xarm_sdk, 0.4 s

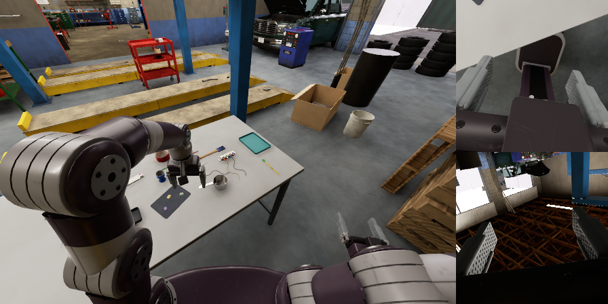R 265 -449 243, 97 -23 -7, 23 97 -1, 94. L 388 130 308, 0 0 -100, 0 -100 0, 94. Base. Camera 17 -2 807, 73 -2 -68, -3 -100 0
right.set_servo_cartesian([264.9, -449.2, 243.4, -169.0, 86.1, 177.8])
right.set_gripper_position(850)
left.set_servo_cartesian([387.8, 129.7, 307.5, -180.0, -0.3, 0.0])
left.set_gripper_position(850)
base.move(0.0, 0.0, 0.0)

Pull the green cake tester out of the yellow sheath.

right.set_servo_cartesian([268.9, -449.5, 242.3, -168.7, 85.9, 178.2])
left.set_servo_cartesian([391.7, 129.4, 306.2, -179.9, 0.0, 0.0])
base.move(68.0, -16.8, -2.8)
